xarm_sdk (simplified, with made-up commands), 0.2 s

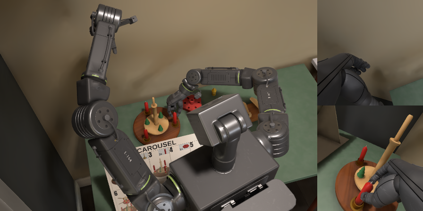R 511 -99 99, -29 17 -94, 37 93 5, 4, tips 13 28 104, 13 52 105, 6 37 53, -8 36 47, -19 35 43. L 581 101 587, 0 0 -100, -100 0 0, 81, tips 13 10 103, 18 -89 104, 3 -90 105, -11 -90 102, -24 -88 86. Base. Camera -310 340 1439, 54 -24 -80, -48 -87 -6
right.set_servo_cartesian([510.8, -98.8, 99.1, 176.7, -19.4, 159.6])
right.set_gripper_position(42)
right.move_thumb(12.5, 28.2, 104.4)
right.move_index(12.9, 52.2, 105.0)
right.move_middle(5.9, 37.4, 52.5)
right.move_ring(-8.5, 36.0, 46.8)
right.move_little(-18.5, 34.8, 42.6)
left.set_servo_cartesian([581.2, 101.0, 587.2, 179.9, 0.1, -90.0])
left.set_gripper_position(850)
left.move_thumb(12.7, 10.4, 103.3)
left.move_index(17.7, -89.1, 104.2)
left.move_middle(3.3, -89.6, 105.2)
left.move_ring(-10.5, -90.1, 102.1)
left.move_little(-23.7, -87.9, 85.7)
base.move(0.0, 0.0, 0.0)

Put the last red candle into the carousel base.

right.set_servo_cartesian([509.8, -98.2, 89.6, 176.8, -19.4, 159.5])
right.set_gripper_position(0)
right.move_thumb(16.6, 58.7, 89.4)
right.move_index(18.9, 23.3, 90.0)
right.move_middle(5.9, 37.4, 53.5)
right.move_ring(-8.6, 36.2, 46.9)
right.move_little(-18.1, 35.0, 43.4)
left.set_servo_cartesian([581.2, 101.0, 587.2, 179.9, 0.0, -90.0])
